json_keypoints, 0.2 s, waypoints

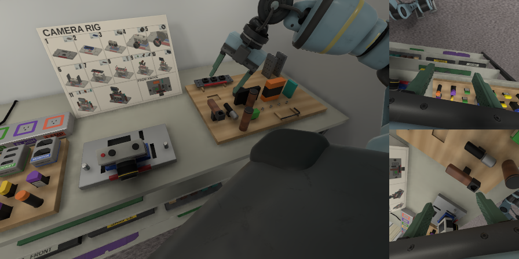R 465 -421 187, 27 32 -91, -87 -32 -37, 78. L 370 277 266, 0 -1 -100, 44 90 -1, 70. Base. Head -42 48. Camera 188 -51 464, 50 -44 -74, -66 -75 0
{"right": {"points": [431.8, -459.5, 295.6, 507.2, -405.7, 205.0, 422.1, -437.1, 168.4]}, "left": {"points": [370.2, 278.9, 386.3, 389.9, 317.8, 265.8, 350.7, 237.1, 266.8]}, "base": [0.0, 0.0, 0.000], "head": [-0.726, 0.839]}

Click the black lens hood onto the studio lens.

{"right": {"points": [431.6, -460.6, 295.3, 506.9, -406.7, 204.7, 421.8, -438.0, 168.0]}, "left": {"points": [369.9, 277.7, 386.6, 389.6, 316.8, 266.2, 350.4, 236.1, 267.0]}, "base": [-12.2, -29.5, 0.038], "head": [-0.723, 0.840]}
